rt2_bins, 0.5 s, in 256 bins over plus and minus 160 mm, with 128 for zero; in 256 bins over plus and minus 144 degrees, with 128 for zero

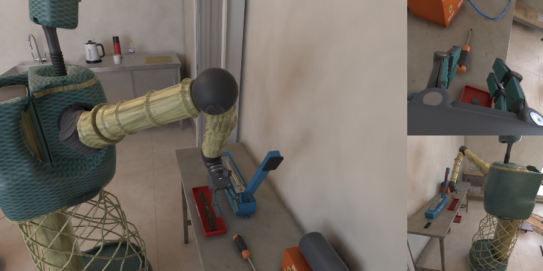R 479 -509 135, -13 -76 -63, -98 19 -2, 60. Base. Camera 15 -1159 884, 43 77 -47, 87 -49 0

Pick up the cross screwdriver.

0 138 77 109 128 128 129 118 128 128 128
